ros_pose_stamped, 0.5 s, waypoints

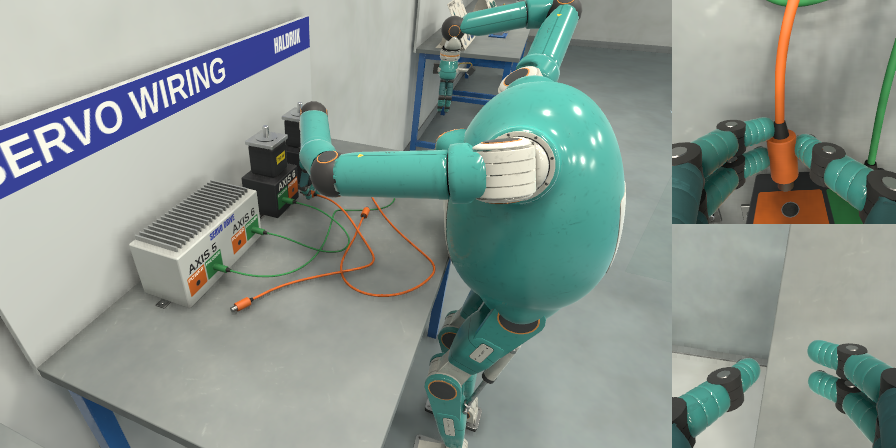R 269 -469 194, 0 0 -100, -23 97 0, 32, tips 0 -25 146, 12 24 147, -12 24 146. L 529 -2 51, 7 -2 -100, 12 99 -1, 12, tips 0 15 145, 12 -14 146, -12 -15 147. Base. Camera 20 980 699, 33 -75 -57, -92 -40 0
right_pose: {position: {x: 0.2692, y: -0.4694, z: 0.1935}, orientation: {x: 0.113, y: -0.994, z: -0.002, w: 0.000}}
right_gripper: {position: 0.0317}
right_thumb: {thumb_x: 0.0000, thumb_y: -0.0249, thumb_z: 0.1458}
right_index: {index_x: 0.0115, index_y: 0.0238, index_z: 0.1470}
right_middle: {middle_x: -0.0115, middle_y: 0.0239, middle_z: 0.1465}
left_pose: {position: {x: 0.5291, y: -0.0021, z: 0.0509}, orientation: {x: 0.062, y: 0.997, z: -0.005, w: 0.036}}
left_gripper: {position: 0.0122}
left_thumb: {thumb_x: 0.0000, thumb_y: 0.0147, thumb_z: 0.1452}
left_index: {index_x: 0.0115, index_y: -0.0138, index_z: 0.1458}
left_middle: {middle_x: -0.0115, middle_y: -0.0153, middle_z: 0.1470}
base: {forward: 0.0000, left: 0.0000, turn_left: 0.000}

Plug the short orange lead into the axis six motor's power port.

right_pose: {position: {x: 0.2693, y: -0.4695, z: 0.1934}, orientation: {x: 0.113, y: -0.994, z: -0.002, w: 0.001}}
right_gripper: {position: 0.0316}
right_thumb: {thumb_x: 0.0000, thumb_y: -0.0248, thumb_z: 0.1459}
right_index: {index_x: 0.0115, index_y: 0.0237, index_z: 0.1470}
right_middle: {middle_x: -0.0115, middle_y: 0.0245, middle_z: 0.1468}
left_pose: {position: {x: 0.5427, y: -0.0008, z: 0.0527}, orientation: {x: 0.061, y: 0.998, z: -0.007, w: 0.032}}
left_gripper: {position: 0.0000}
left_thumb: {thumb_x: 0.0000, thumb_y: -0.0006, thumb_z: 0.1381}
left_index: {index_x: 0.0115, index_y: -0.0037, index_z: 0.1418}
left_middle: {middle_x: -0.0115, middle_y: -0.0003, middle_z: 0.1410}
